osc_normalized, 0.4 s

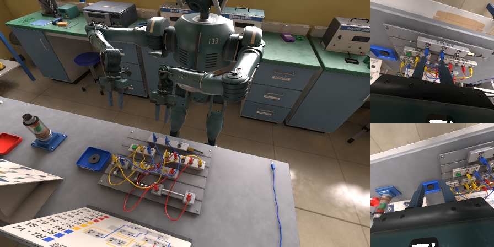R 370 -319 176, 36 0 -93, 0 100 0, 40. L 362 -103 132, 51 0 -86, 1 100 0, 32. Base. Camera 860 141 710, -65 -17 -74, -27 96 1

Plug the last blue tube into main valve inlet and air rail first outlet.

[0.000, 0.000, 0.000, 0.000, 0.000, 0.000, 0.27, -0.043, 0.552, 0.073, 0.036, 0.394, -0.057, 0.34, 0.000, 0.000, 0.000]
